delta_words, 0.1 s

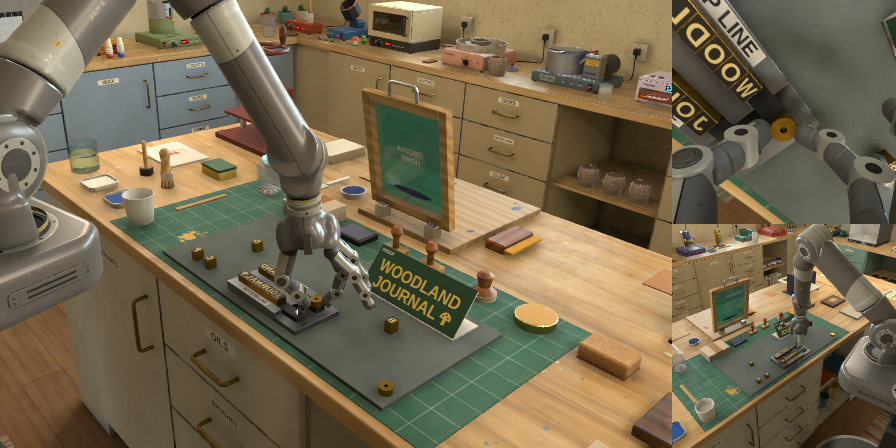R -25 643 1065, 12 99 0, 99 -12 4, 19, tips 0 -23 176, 30 95 176, 0 19 178, -30 94 176. Base. Camera 693, 1 42 91, 100 -2 0

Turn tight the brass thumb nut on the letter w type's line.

R up 9 away 3 tipaway 0 open 4t500497499i500500500m500503499r500500500 B500500500
